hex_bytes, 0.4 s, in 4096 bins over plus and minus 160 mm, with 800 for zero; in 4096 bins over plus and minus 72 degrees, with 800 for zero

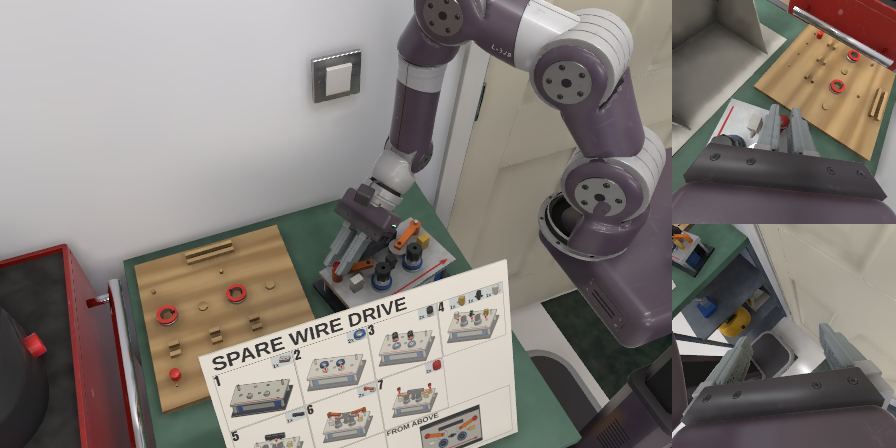R 679 696 861, -66 74 9, 23 9 97, 94. L 5 777 549, -51 67 -55, -73 1 69, 16. Base. Camera 884, 0 77 63, 100 0 0

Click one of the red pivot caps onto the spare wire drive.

7F87FD7F88008008000007E27FC818800800800FFF800800800
